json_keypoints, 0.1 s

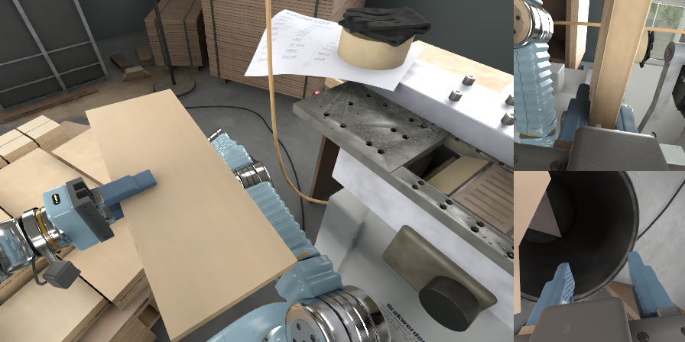R 753 -431 71, 28 -40 -87, 60 -64 48, 60. L 365 -64 540, 1 -100 -2, -6 -2 100, 22. Camera 40 -46 871, 57 -39 -73, -57 -82 0
{"right": {"points": [720.3, -382.7, 175.8, 729.7, -405.6, 51.8, 777.1, -456.7, 90.5]}, "left": {"points": [362.9, 55.8, 543.1, 363.4, -64.6, 561.5, 365.8, -63.6, 519.2]}}

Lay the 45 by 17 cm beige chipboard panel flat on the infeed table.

{"right": {"points": [720.3, -382.6, 175.9, 729.8, -405.6, 51.9, 777.2, -456.6, 90.6]}, "left": {"points": [317.8, 33.6, 571.0, 317.7, -86.5, 580.5, 319.1, -86.4, 560.1]}}
